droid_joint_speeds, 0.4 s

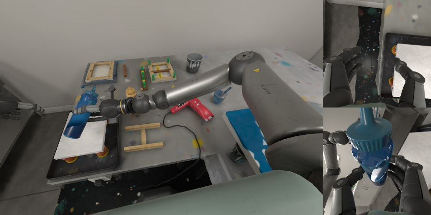R joints 89 21 -117 107 17 -3 -125, 477 227 248, 11 98 -15, 43 -19 -88, 49, tips 0 -35 145, 23 31 146, 0 32 147, -23 32 147. L joints 109 78 -103 99 -72 -4 -160, 571 495 207, 41 0 -91, -1 -100 0, 76, tips 0 48 145, 23 -46 147, 0 -46 146, -23 -46 147. Torso joints 664. Base. Camera 130 -13 646, 62 -12 -78, -19 -98 0

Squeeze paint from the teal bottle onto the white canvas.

[-0.52, -0.69, 0.37, -1.12, 0.18, 1.09, 0.53, 0.73, 0.000, 0.000, 0.000, 0.000, 0.000, 0.000, 0.000, 0.000, 0.000, 0.000, 0.000, 0.000, 0.00, 0.00, 0.00, 0.01, 0.00, 0.00, 0.00, 0.39, 0.000, 0.000, 0.000, 0.000, 0.000, 0.000, 0.000, 0.000, 0.000, 0.000, 0.000, 0.000, 0.000, 0.000, 0.000, 0.000]
